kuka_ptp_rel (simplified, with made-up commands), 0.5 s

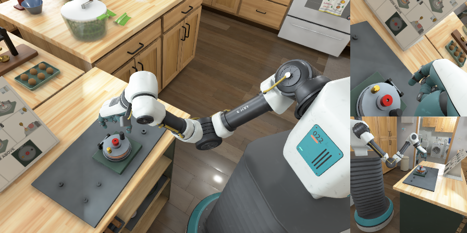R joints 34 11 108 -7 -109 22, 514 -333 170, -3 0 -100, 87 -50 -2, 46, tips 15 5 124, 15 88 125, 6 44 74, -10 40 66, -21 39 59. Torso joints 365. Camera 505 149 798, -24 -59 -77, -95 31 6

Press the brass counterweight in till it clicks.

END
